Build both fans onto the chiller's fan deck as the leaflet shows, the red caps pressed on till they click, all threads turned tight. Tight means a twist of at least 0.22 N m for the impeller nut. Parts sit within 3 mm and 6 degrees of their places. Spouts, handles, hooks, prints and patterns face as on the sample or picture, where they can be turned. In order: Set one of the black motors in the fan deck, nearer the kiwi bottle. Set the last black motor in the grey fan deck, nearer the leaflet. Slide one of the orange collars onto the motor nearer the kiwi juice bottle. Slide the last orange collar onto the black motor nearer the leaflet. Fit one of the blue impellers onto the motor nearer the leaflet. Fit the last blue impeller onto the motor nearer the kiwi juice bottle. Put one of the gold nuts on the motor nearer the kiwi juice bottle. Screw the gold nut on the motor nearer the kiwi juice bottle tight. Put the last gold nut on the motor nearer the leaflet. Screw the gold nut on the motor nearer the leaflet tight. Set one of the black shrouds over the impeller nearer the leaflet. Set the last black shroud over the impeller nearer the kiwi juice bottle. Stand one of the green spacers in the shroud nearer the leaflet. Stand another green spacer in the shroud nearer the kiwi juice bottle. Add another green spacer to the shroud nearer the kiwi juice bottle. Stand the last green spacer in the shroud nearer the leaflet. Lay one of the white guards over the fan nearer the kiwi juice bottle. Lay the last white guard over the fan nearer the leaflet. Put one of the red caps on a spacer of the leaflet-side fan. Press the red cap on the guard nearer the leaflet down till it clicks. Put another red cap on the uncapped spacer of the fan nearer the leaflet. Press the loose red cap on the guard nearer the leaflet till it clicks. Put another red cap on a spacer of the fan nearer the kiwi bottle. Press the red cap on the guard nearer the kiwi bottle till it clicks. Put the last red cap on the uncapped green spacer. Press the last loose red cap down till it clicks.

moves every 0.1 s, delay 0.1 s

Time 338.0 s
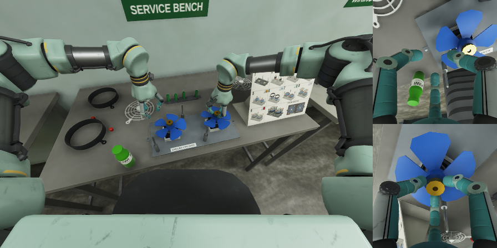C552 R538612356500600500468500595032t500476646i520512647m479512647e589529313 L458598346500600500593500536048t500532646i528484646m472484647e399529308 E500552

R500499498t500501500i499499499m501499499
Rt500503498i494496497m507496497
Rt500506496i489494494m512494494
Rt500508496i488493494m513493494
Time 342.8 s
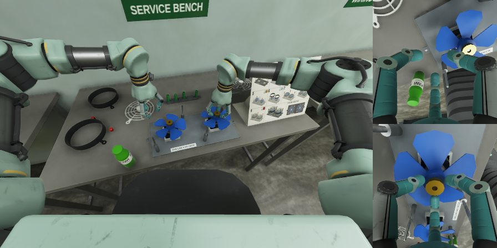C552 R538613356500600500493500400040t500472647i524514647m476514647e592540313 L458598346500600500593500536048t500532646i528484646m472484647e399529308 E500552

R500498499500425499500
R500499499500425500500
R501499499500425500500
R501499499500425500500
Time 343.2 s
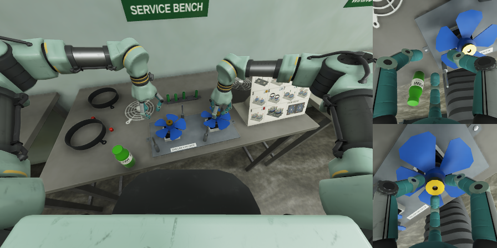C552 R538613356500600500566500425040t500472647i524514647m476514646e592536313 L458598346500600500593500536048t500532646i528484646m472484647e399529308 E500552

R501499499500424500500
R500499499500424499500
R500498499500424499500
R500498499500425499500
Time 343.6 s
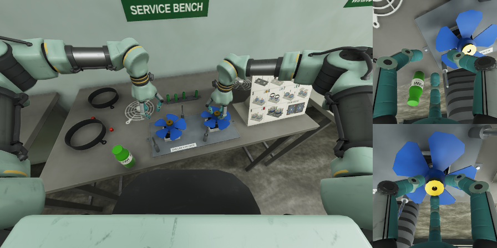C552 R538613357500600501600500496040t500472647i524514647m476514646e591534313 L458598346500600500593500536048t500532646i528484646m472484647e399529308 E500552

R500498498499425500500
R500499499499425500500
R500499499499425500500
R500499499500424500500
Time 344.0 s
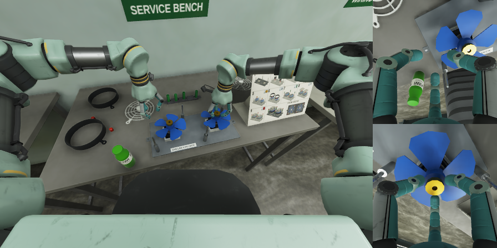C552 R538613357500600500580500561040t500472647i524514647m476514646e590532313 L458598346500600500593500536048t500532646i528484646m472484647e399529308 E500552

R500499498500424500500
R500498498500424500500
R500498498500427500500t500504500i496498500m503498500
R500498499500441500500t500505500i495497500m504498500
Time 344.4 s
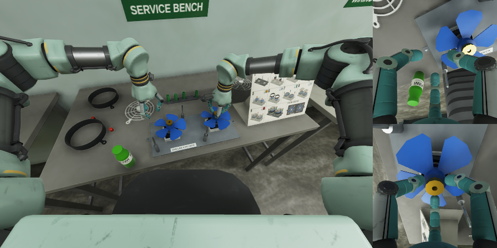C552 R538613357500600500512500599040t500472647i524514647m476514646e589530313 L458598346500600500593500536048t500532646i528484646m472484647e399529308 E500552

R500499499500459500500t500505500
R500499499500477500500t500505500i496498500m504498500
Rt500501500i499499500m501499500
Rt500506497i493496496m507496497
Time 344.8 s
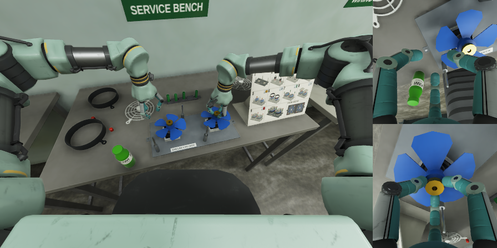C552 R538613357500600500467500594030t500477647i519511647m480512647e589529313 L458598346500600500593500536048t500532646i528484646m472484647e399529308 E500552

R501499499t500511495i486492493m513492494
Rt500515493i483490490m517491491
Rt500514494i484490492
R501498499500503500500m515492492
R500498499500523500500
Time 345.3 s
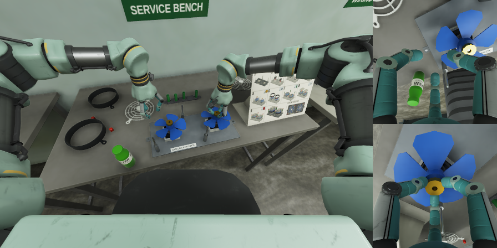C552 R538613357500600500466500594027t500478646i518510646m482510645e589529313 L458598346500600500593500536048t500532646i528484646m472484647e399529308 E500552

R500498499501545500500
R501498499501564500500t500513494
R501498499501573500500
R501498499500576500500
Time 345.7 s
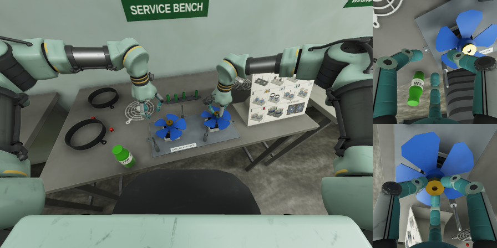C552 R538613357500600500520500598027t500478646i518509646m482511645e589530313 L458598346500600500593500536048t500532646i528484646m472484647e399529308 E500552

R501498499500578500500
R501498499500578500500i483493491m513490492
R501498499501578500500
R501498499501578500500
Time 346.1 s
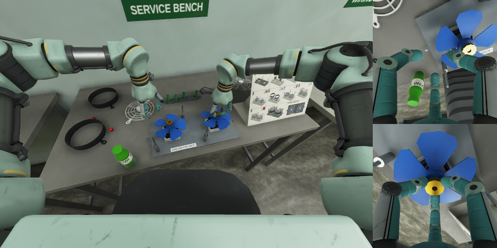C552 R538613357500600500579500561026t500478646i518509646m482511645e590532313 L458598346500600500593500536048t500532646i528484646m472484647e399529308 E500552

R501498498501579500500
R501498498500579501500e500506501
R501498498500579501500
R501498498500578500500
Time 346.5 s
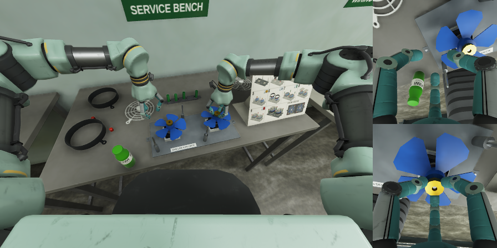C552 R538613357500600500596500472027t500478646i517510646m481511645e591534313 L458598346500600500593500536048t500532646i528484646m472484647e399529308 E500552

R501498498500578500500
R501498498500578500500
R501498498501578500500
R500498498500578500500
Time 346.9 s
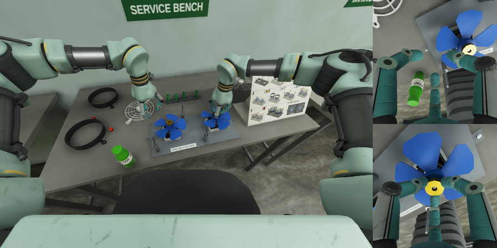C552 R539613356500600500545500411026t500478646i518509646m482511645e592536313 L458598345500600500593500536048t500532646i528484646m472484647e399529308 E500552

R500498498500579500500
R500497498500579500500i484495493m513488493
R500499499500495500500i483497493m512486492
Ri482500493m511483492
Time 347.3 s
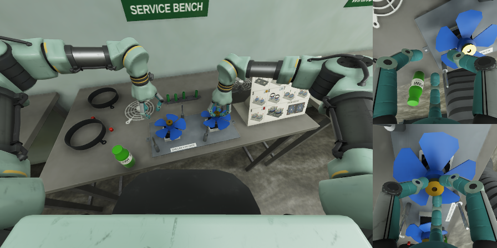C552 R539613356500600500475500403026t500480645i519505645m484515645e592539313 L458598346500600500593500536048t500532646i528484646m472484647e399529308 E500552

hold
hold
hold
hold
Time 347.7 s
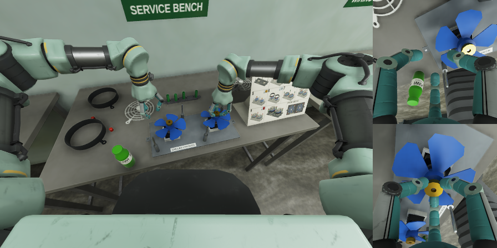C551 R539613357500600500509500400026t500479645i514510645m478510646e592538313 L458598346500600500593500536048t500532646i528484646m472484647e398529308 E500552

R499499498500494500500t500510496i489497495m515490493
R499499498500490500500t500504498i496498498m506496497
R498499498500490500500t500499500i501500500m500501500
R497499498500491500500t500498500i502501500m499501500
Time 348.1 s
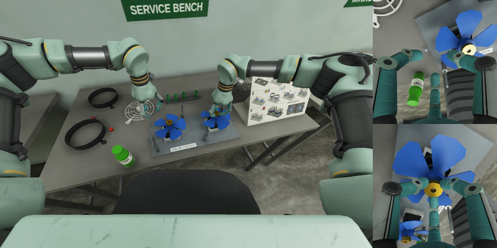C552 R539613357500600500515500401027t500479645i514510645m477511646e592538313 L458598346500600500593500536048t500532646i528484646m472484647e399529308 E500552

R497498498500488500500t500497500i503502500m498502500
R497498498500483500500t500497500i503501500
R498498498500484500500i502501500
Rm500499500
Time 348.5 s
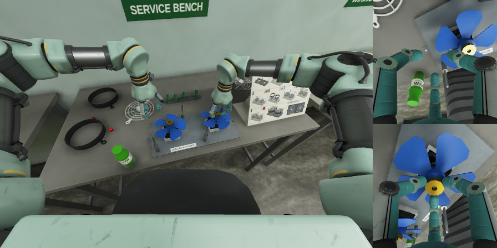C552 R538613356500600500531500405035t500475646i519512646m475512646e592537313 L458598346500600500593500536048t500532646i528484646m472484647e399529308 E500552

Ri499500499m501500500
hold
hold
hold
R501499499i499499499
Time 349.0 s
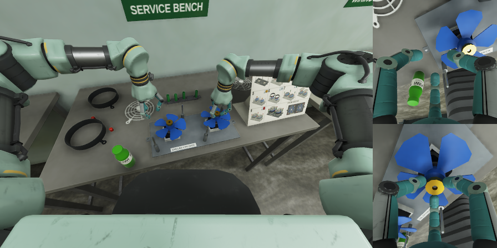C552 R538613356500600500534500406034t500475646i519513645m476512646e591537313 L458598346500600500593500536048t500532646i528484646m472484647e399529308 E500552

R501500500
hold
Rt500502501i503500501m503500500
R500499499500501500500t500503501i504501502m504499501
hold
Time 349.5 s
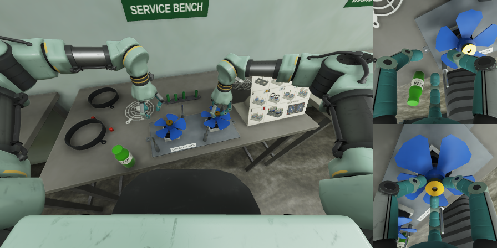C552 R538613357500600500534500406033t500476646i521512645m478512646e591537313 L458598346500600500593500536048t500532646i528484646m472484647e399529308 E500552

R500499498500502500500t500504500m504498500
R500499498501503500500t500505500m505497500
R500499498501505500500t500504498i494496498m507496497
R501499499500508500500t500507497i490494496m511494495
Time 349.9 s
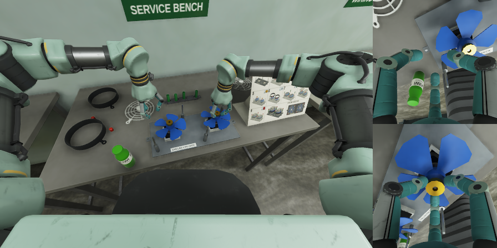C552 R538613357500600500532500405031t500478647i522513646m480511647e592537313 L458598346500600500593500536048t500532646i528484646m472484647e399529308 E500552

R501499499500514500500t500507496i490494496
R501498499500520500500t500510496i491495496m511493494
R501498499500524500500t500511495i488494495m512491493
R501498498500526500500t500513495i485494494m513489493
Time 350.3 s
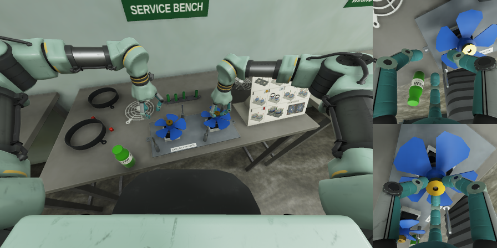C552 R538614357500600500518500402027t500479646i520510645m483512646e592538313 L458598346500600500593500536048t500532646i528484646m472484647e399529308 E500552

R501498499500526500500t500514494i483493492m515487491
R501498498500526500500t500516493i480493491m516485490
R501498498500521500500t500517492i477493489m516482489
R501498498500516500500m516481488
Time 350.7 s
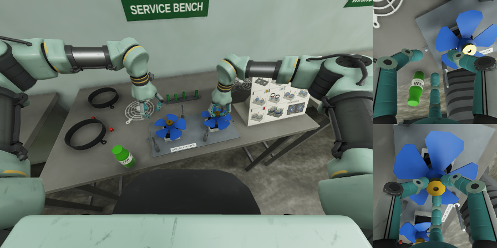C552 R538614357500600500491500400026t500480646i521507645m485514646e592539313 L458598346500600500593500536048t500532646i528484646m472484647e399529308 E500552

R500498498500512500500i477497490m516480488
R500498499500510500500i477498490m515479488
R500498499500510500500
R500499498500498500500i476500490m514477488
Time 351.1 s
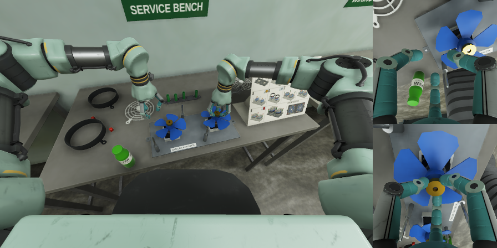C552 R538614357500600500477500403025t500480646i520506645m485514646e592539313 L458598346500600500593500536048t500532646i528484646m472484647e399529308 E500552

hold
Ri476501490m514476488
hold
Ri476501490m514476488
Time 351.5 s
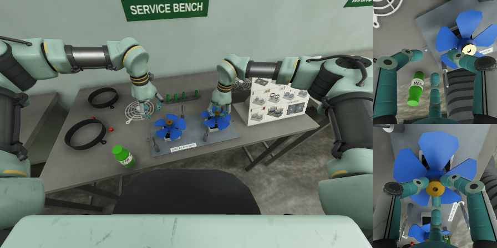C552 R538614357500600500481500402025t500480646i519507645m483513646e592539313 L458598346500600500593500536048t500532646i528484646m472484647e399529308 E500552

R500498499500501500500t500511495i485498494m512485492
R500497499t500503499i496500499m503496499
R500496499t500499500i501500500m499501500
R500496499t500498500i502502500m498501500
R500492499t500500499i499501500m500499500
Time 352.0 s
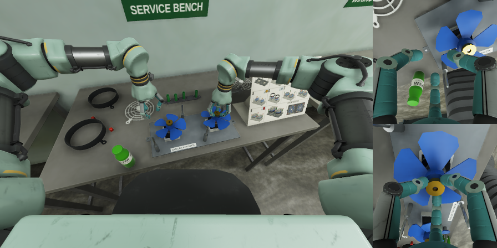C552 R538613357500600500481500402029t500479646i521507646m482515647e592539313 L458598346500600500593500536048t500532646i528484646m472484647e399529308 E500552

R500481498t500499500i500501500m499499500
R503471494500502500500t500492500i506505500m493503499
R514464481500506500500t500483500i514511500m484507499
R526464466500513500500t500476501i520515501m478510500
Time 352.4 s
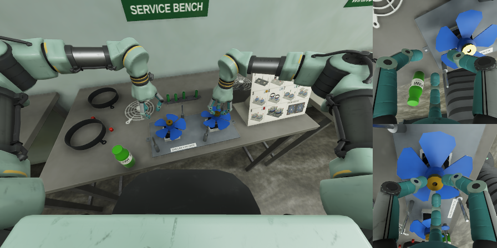C552 R539608356500600500480500402036t500474646i524510646m479515646e593537313 L458598346500600500593500536048t500532646i528484646m472484647e399529308 E500552

R537472452500523500500t500473500i524517500m475512500
R544481443500533500500t500472500i525516500m475513500
R548490439500539500500t500475500i523514500m476513500
R546496441500539500500t500483500i515509500
